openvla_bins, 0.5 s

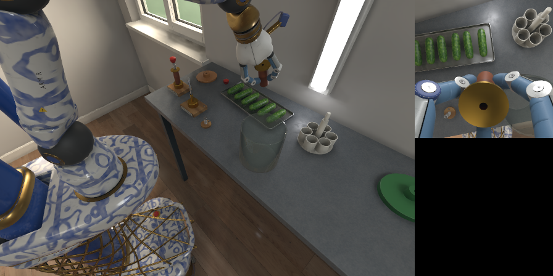R 158 -180 561, 44 36 82, 1 91 -41, 21, tips 0 -18 145, 17 11 145, -15 8 145. Base. Camera 572, -9 -66 -75

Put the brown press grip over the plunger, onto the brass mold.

58 83 175 125 112 116 11 128 123 132 134 130 134 122 132 134 128 128 128
